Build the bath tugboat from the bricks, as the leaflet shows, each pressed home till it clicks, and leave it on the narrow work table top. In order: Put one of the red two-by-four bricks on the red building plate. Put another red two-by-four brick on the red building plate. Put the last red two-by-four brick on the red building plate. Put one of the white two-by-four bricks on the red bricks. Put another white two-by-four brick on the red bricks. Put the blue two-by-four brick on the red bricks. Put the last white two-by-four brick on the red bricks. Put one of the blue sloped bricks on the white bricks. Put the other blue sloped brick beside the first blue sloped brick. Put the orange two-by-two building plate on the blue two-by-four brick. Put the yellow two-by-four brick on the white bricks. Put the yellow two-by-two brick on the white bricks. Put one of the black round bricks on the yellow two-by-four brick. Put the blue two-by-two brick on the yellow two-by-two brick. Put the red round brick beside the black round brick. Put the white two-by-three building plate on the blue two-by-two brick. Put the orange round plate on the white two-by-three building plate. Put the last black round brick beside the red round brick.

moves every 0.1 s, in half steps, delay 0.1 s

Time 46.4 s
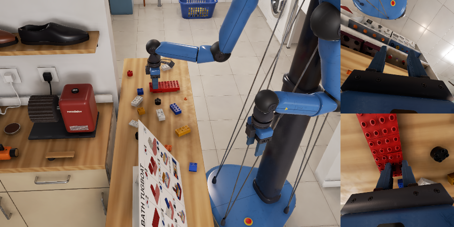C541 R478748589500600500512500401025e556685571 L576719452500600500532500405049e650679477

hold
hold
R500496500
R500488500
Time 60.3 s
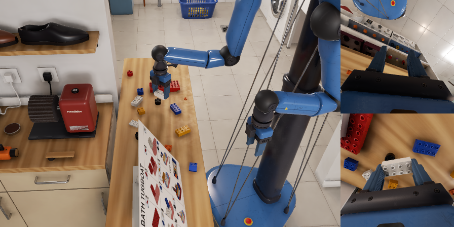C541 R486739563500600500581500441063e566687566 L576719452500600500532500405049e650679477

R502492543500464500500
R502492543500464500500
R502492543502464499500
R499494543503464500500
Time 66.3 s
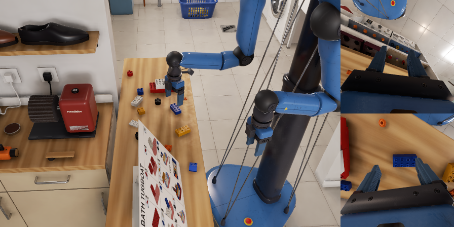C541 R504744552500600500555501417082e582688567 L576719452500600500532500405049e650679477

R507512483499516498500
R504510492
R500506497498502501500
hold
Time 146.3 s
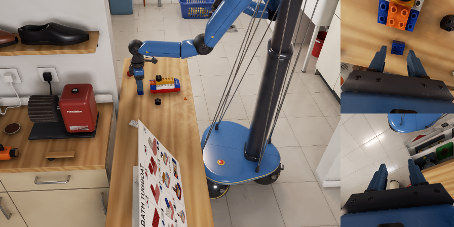C541 R566719684500600500477500403050e641679665 L458746585501600500517499401049e537678575

hold
hold
L500514500
L500528500
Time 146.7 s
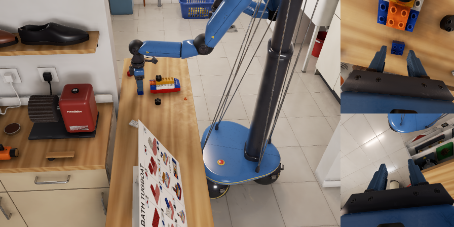C541 R566719684500600500477500403050e641679665 L458747585500600500517500401049e537678575

L502532499
L502530499501500502460
L500520500501500502460
L500508500500500500460
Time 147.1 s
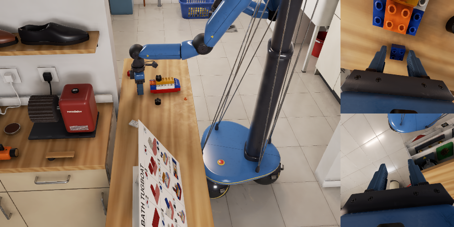C541 R566719684500600500477500403050e641679665 L459754585500600500517500401049e536677575

hold
L500498500500500500460
L500498500500500500468
hold
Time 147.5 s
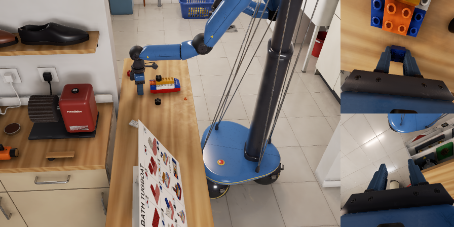C541 R566719684500600500477500403050e641679665 L459754585500600500517500401030e536677575

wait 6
L502500499
hold
hold
hold
L500484500
L500468500
L501456502
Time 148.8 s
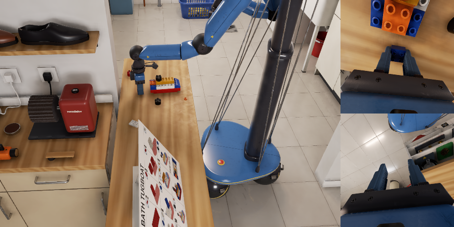C541 R566719684500600500477500403050e641679665 L458752585500600500517500401030e537678575

L503448500
L500442500
L503442500
L521440505
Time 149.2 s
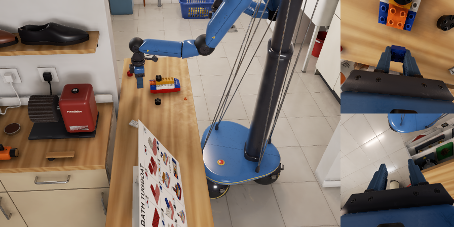C541 R566719684500600500477500403050e641679665 L459740585500600500517500401030e538679575

L543440511500502500500
L572452517500504500500
L594462521500504497500
L604468524500504497500
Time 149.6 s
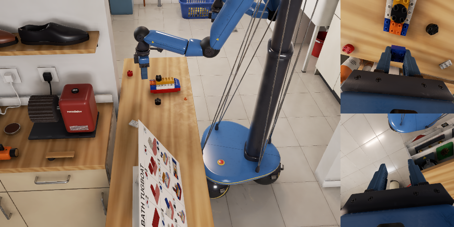C541 R566720684500600500477500403050e641679665 L470728588499600500515500401030e551684574

L602476525499506498500
L592500522
L577524518502504499500
L544536510
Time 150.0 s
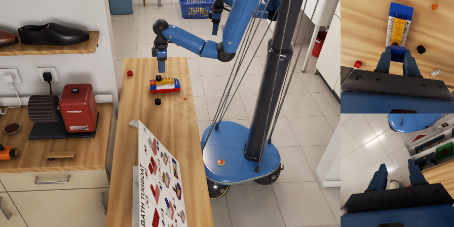C541 R566719684500600500477500403050e641679665 L492725593500600499512500401030e568687572

L515534504
L501520502
hold
hold
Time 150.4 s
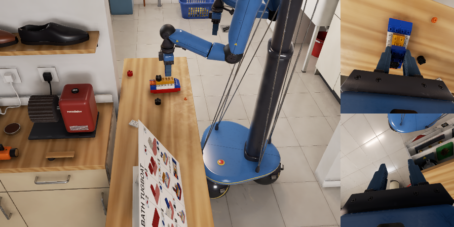C541 R566719684500600500477500403050e641679665 L495731594500600500511500401030e571688572

hold
L502510499
L500522500
L500524500
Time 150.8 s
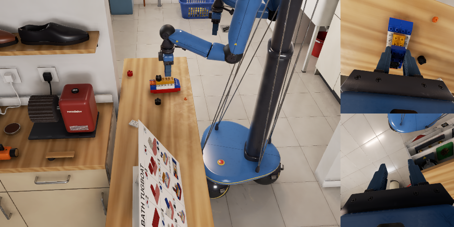C541 R566719684500600500477500403050e641679665 L495733594500600500511500401030e571688572

L500520500
L500514500
L500508500
L500508500
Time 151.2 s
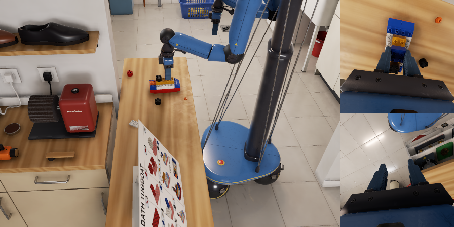C541 R566719684500600500477500403050e641679665 L495737594500600500511500401030e571688571

L502514499
L502518499
L502524499
L502510499
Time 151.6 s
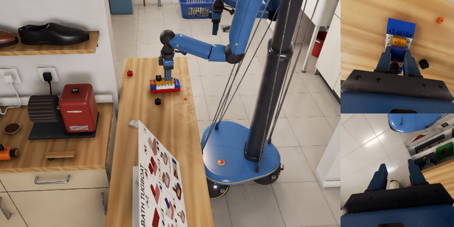C541 R566719684500600500477500403050e641679665 L495738594499600500511500401030e571687571

L502500499
L500498500
hold
hold
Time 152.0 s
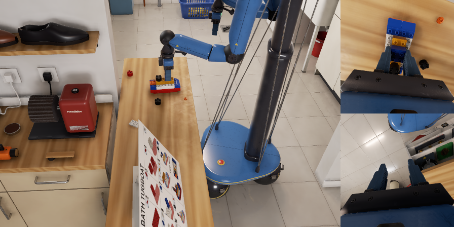C541 R566720684500600500477500403050e641679665 L495738594500600500511500401030e572688571

L503498500
hold
hold
L500500500500500500513
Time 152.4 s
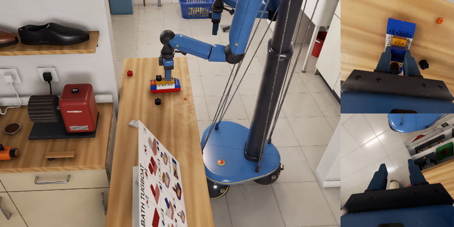C541 R566719684500600500477500403050e641679665 L495738594500600500511500401030e572688571

hold
L500498500
hold
hold
